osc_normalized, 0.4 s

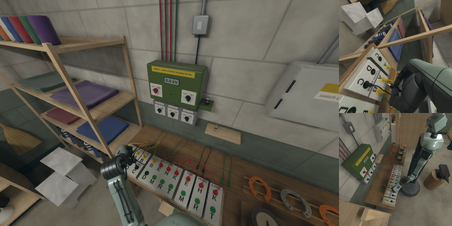R 453 -314 184, -19 -56 -81, 96 -27 -4, 0, tips 23 42 129, 24 67 131, 8 53 83, -13 50 73. Base. Head -62 38. Camera 70 -77 839, 37 -70 -62, -88 -47 0

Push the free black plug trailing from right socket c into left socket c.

[0.410, -0.001, 0.005, -0.549, 0.161, -0.088, 1.00, 0.006, 0.013, -0.006, 0.007, -0.013, -0.013, 0.000, 0.000, -0.006, 0.000, 0.003, -0.008, 0.000, 0.000, 0.000, 0.000, 0.000]
